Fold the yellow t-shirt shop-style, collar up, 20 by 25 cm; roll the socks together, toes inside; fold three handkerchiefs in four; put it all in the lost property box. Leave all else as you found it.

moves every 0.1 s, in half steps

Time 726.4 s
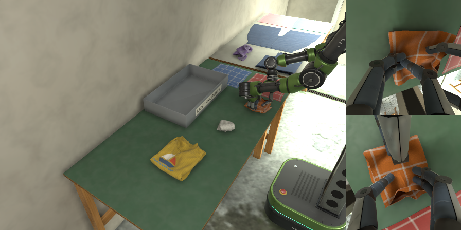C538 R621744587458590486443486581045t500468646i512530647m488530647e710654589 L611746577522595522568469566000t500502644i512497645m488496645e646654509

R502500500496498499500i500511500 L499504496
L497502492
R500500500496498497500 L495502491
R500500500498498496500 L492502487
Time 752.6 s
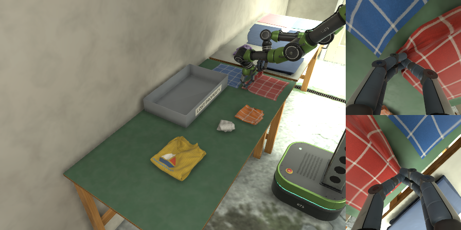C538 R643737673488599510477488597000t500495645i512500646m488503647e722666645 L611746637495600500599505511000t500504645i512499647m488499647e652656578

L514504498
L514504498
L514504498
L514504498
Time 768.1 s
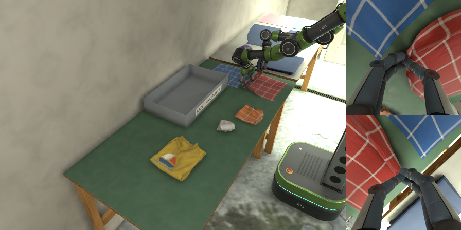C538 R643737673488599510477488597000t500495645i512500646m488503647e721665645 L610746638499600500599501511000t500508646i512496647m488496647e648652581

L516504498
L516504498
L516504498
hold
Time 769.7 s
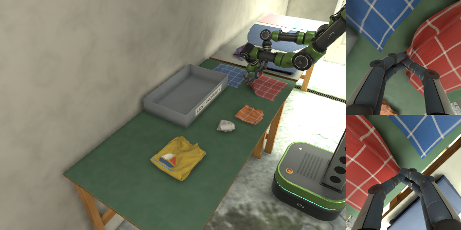C538 R643737673488599510477488597000t500495645i512500646m488502647e722666645 L614738635487599509599512507000t500508646i512495647m488496647e663665568

hold
L502498498
hold
hold
R509486493503496506500 L505486491504504503500
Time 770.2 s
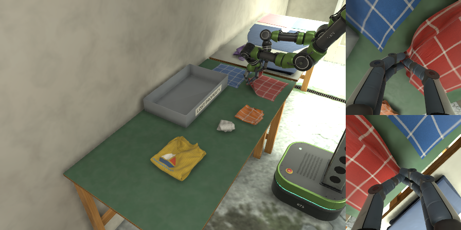C538 R643737673488599510477488597000t500495645i512500646m488502647e722665645 L614737635487599509599512507000t500508646i512495647m488496647e663665568

R517474488506494511500 L508474483509506509500
R522466483508492515500 L513466476514508512500
R526464483508490517500 L515464474514510512500
R526466481508490517500 L517466474514510512500
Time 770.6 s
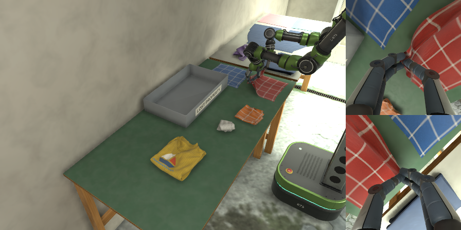C538 R645734672482598512475484596000t500495645i512500646m488502647e729669642 L615734633483597515599516504000t500508646i512495647m488496647e669669562

R526470481508490517500 L517470476514510512500
R526474481508490517500 L517476476514510514500
R528478480508490517500 L519480475514510514500
R530482480508488517500 L521482475512512515500
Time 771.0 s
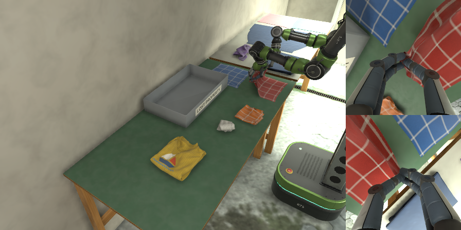C538 R649729668470594515471476593000t500495645i512500646m488502647e738672637 L618729629477594524597524500000t500508646i512496647m488496647e675672554

R531484478510486515500 L523484475510514515500
R531486474512484515500 L527486474510516515500
R531488472512484513500 L527488474510516515500
R531490472512484513500 L529490472510516515500
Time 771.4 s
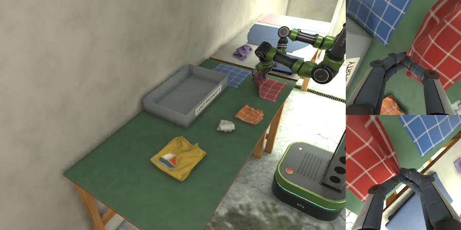C538 R653726665461590518466468588000t500495645i512500646m488502647e747674632 L621726625471590532594532493000t500508646i512495647m488496647e682674548

R531490472510484513500 L529490472508516515500
R532492470510484515500 L529492472508516515500
R532494470512484513500 L529494474508516515500
R532500470513484510500 L527498474506516515500
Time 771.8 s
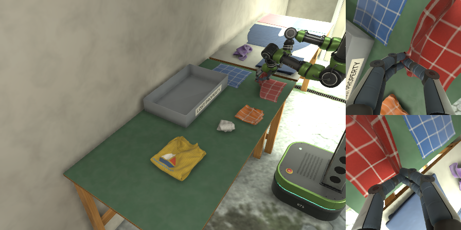C538 R658725660453586519461460583000t500495645i512500646m488502647e756675628 L626725621467586539591540487000t500508646i512495647m488496647e689675541

R531502472517486508500 L527500474502516518500
R529506472519486506500 L525504477501518520500
R529506472519488504500 L525508477499518520500
R529510472519488504500 L525512477499518520500
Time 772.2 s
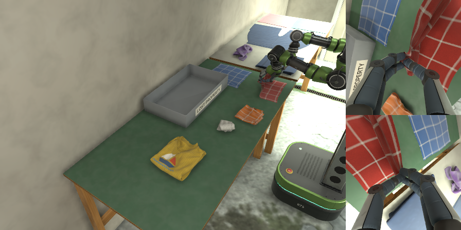C538 R662726655448582524456451575000t500495645i512500646m488502647e764674624 L630725617463582544584550479000t500508646i512495647m488496647e695674534

R531512472519488504500 L525514475497518521500
R531518472521486503500 L525516477499518520500
R531518472521486503500 L525518475499518520500
R529522472521486503500 L523522477499518520500
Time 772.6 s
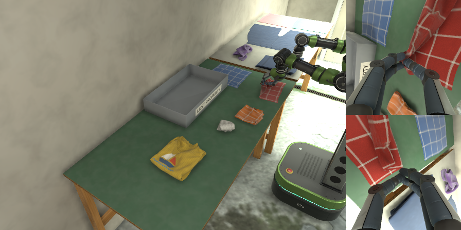C538 R667728651445578529452442566000t500495645i512501646m488501646e772673623 L633728614458578547576558470000t500508646i512495647m488496647e701674528

R529524474519488504500 L521522479499516520500
R520518481 L516518484498512514500
R513510490506496501500t500501500i500501500m500501500
hold
